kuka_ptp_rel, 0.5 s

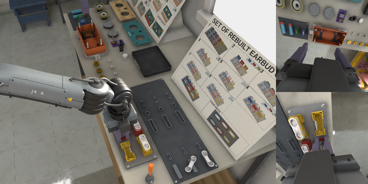R joints -31 4 12 99 -19 -67 97, 207 -328 793, 0 -3 -100, -100 -3 0, 18. L joints -33 -1 2 126 11 -93 -13, 240 270 945, 0 0 -100, 0 -100 0, 94. Torso joints 626. Base. Camera 87 -785 1552, 24 61 -75, 93 -36 0

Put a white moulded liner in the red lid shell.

R: GRIP(32.7)
